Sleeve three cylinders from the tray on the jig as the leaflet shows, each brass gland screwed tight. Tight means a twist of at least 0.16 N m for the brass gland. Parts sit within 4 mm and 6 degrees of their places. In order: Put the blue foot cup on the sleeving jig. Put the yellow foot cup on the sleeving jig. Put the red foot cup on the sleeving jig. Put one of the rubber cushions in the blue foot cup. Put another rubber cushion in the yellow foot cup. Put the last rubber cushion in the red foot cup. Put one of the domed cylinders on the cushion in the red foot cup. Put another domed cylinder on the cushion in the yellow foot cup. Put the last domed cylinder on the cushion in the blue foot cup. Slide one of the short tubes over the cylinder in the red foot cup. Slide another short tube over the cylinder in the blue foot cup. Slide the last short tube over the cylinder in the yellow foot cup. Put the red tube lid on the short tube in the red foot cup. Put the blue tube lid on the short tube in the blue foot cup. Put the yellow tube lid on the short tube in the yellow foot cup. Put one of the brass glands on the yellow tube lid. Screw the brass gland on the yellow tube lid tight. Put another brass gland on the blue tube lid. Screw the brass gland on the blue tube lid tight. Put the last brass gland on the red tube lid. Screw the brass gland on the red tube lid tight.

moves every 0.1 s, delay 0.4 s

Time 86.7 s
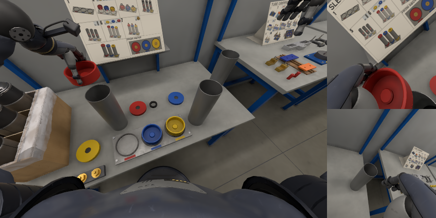C555 R590526347500600500526500597096t515488623i521606624m504606625r487607622l472604602e627524274 L418566346500600500526500403096t515514621i521387619m504389624r488393622l472397603e368548273 E500555

L484471490500506500500
L468478480500506500500
L457488473500505500500
L453497471501504500500
L455504470500505500500
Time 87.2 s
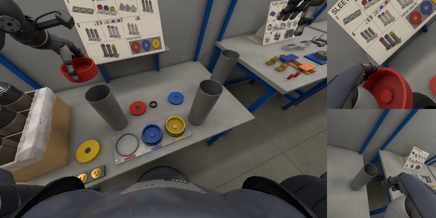C555 R590526347500600500526500597096t515488623i521606624m504606625r487607622l472604602e627524274 L418560346500600500523500403096t515514621i521387619m504389624r488393622l472397603e368546274 E500555

L459510469500506500500
L467520467500509500500
L477530464500512500500e506497436
L489537465500515500500e510500442
L499541468500516500500e512501450
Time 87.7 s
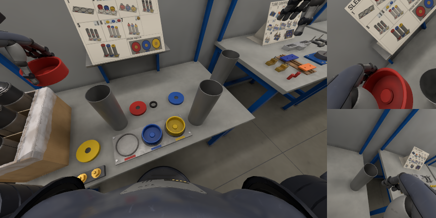C555 R590526347500600500526500597096t515488623i521606624m504606625r487607622l472604602e628524274 L394556331500600500511500401096t515514621i521387619m504389624r488393622l472397603e361545241 E500555

L507544471500516500500
L512545473500517500500
L516545475499517500500
L519544476499516500500
L521545478500516500500e507504486
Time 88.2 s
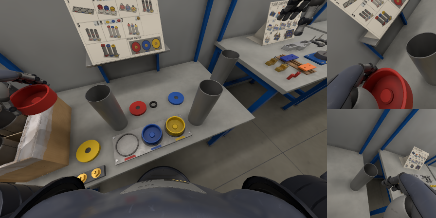C555 R590526347500600500526500597096t515488623i521606624m504606625r487607622l472604602e628524274 L386576312500600500485500401096t515514621i521387619m504389624r488393622l472396603e367545210 E500555

L523544480500517499500
L526543482500518499500
L528543484500518500500
L532541488500517500500e492501515
L536539492500517500500e488505526
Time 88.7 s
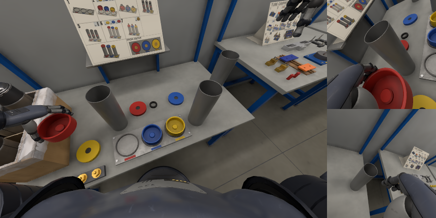C555 R590527347500600500526500597096t515488623i521606624m504606625r487607622l472604602e628524274 L394599300499600500458500409096t515514621i521387619m504389624r488393622l472396603e371546201 E500555

L539535497500518500500
L542531502500517500500
L546527507500516500500
L548523512500515500500
L546520514500514500500
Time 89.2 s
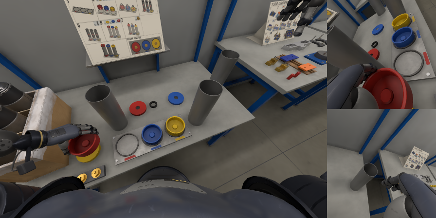C555 R590526347500600500526500597096t515488623i521606624m504606625r487607622l472604602e627524274 L411622292500600500430500429096t515514621i521387619m504389624r488393622l472396603e367546207 E500555

L544518513500513499500
L537516511500511499500
L527513508501508500500
L514507504501504500500
hold
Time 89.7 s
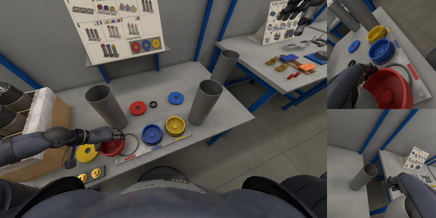C555 R590526347500600500526500597096t515488623i521606624m504606625r487607622l472604602e627524274 L439639297500600499410499456096t515514621i521387619m504389624r488393622l472396603e362553250 E500555

hold
hold
hold
L500499501500501500500
L499501502
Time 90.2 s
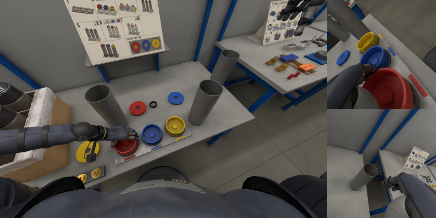C555 R590526347500600500526500597096t515488623i521606624m504606625r487607622l472604602e627524274 L448644300500600500406500465096t515514621i521387619m504389624r488393622l472396603e364556261 E500555

L497503503
L496505503
L498506501
L500508500e502501506
L500508500e502500507
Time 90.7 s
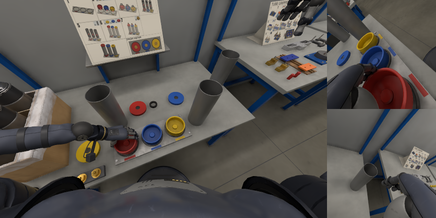C555 R590526347500600500526500597096t515488623i521606624m504606625r487607622l472604602e627524274 L448644301500600500406500466096t515514621i521387619m504389624r488393622l472396603e364556262 E500555

L500507500
L500506499
L500504499
hold
L500502501
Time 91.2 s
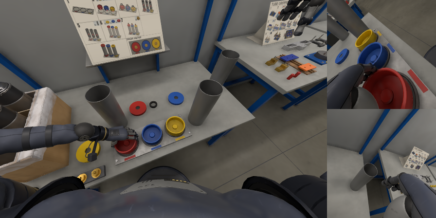C555 R590526347500600500526500597096t515488623i521606624m504606625r487607622l472604602e627524274 L447648301500600500406500466096t515514621i521387619m504389624r488393622l472396603e365557264 E500555

hold
hold
L500499500
hold
L500500500
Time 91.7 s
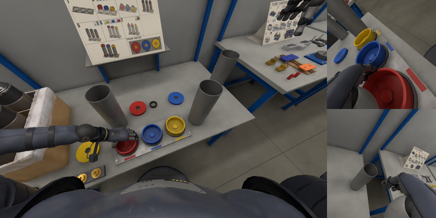C555 R590526347500600500526500597096t515488623i521606624m504606625r487607622l472604602e627524274 L447650301500600500406500466096t515514621i521387619m504390624r488394622l472396603e365557265 E500555

hold
Lt499495501i500504502m500507501r501502501l500499500
Lt500499500i500501500m500501500r500501500
Lt500501499i500499499m500499499r500499499
Lt500503498i500498498m500498498r500497499l500498499
Lt499504498i500496498m500497498r500496498l500497498
Lt498505497i500493495m500492494r500491495l500493495
Lt499509496i500492495m500490493r500491494l500487490
Lt500508496i500496497m500493494r500492494
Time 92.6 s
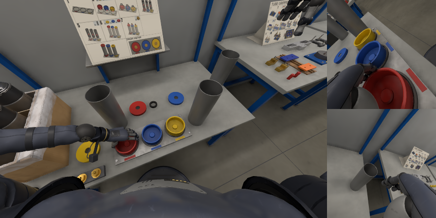C555 R590526347500600500526500597096t515488623i521606624m504606625r487607622l472604602e627524274 L447650301500600500406500466096t516516620i521385618m504388623r488393621l472396602e365558265 E500555

Lt498506496i500500501r500493495
Lt500503497
L500496500t501501499i500501501
L500487500
L500475500500499500500
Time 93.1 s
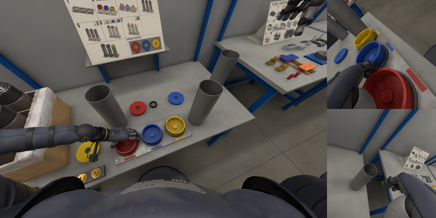C555 R590526347500600500526500597096t515488623i521606624m504606625r487607622l472604602e627524274 L447650301500600500406500466096t515526615i521377613m504378616r488382614l472384593e365558265 E500555

L500464499500498500500
L496459498500496500500
L485459496500492500500
L471465493500490500500
L459477490499490500500
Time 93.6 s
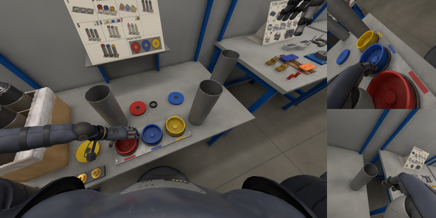C555 R590526347500600500526500597096t515488623i521606624m504606625r487607622l472604602e627524274 L447644301500600500406500465096t515528614i521379614m504378615r488378612l472383592e364555261 E500555

L451489488499489500500
L448496488500489500500e511499436
L447498491500490500500e512500446
L447499498499489501500e511502462
L448501507499488501500
